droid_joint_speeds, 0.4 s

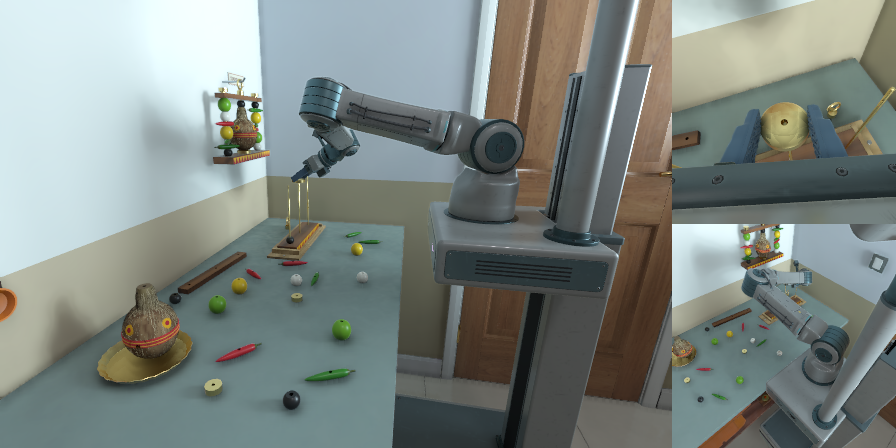R joints -13 75 -76 112 -40 -73 -100, 614 -332 239, 80 -20 -56, -25 -97 0, 44. Torso joints 592. Base. Camera 229 862 434, 20 -94 -28, -98 -21 1

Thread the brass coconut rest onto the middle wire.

[0.05, 0.22, 0.16, -0.04, 0.27, -0.01, -0.10, 0.66, 0.003, 0.000, 0.000, 0.000]
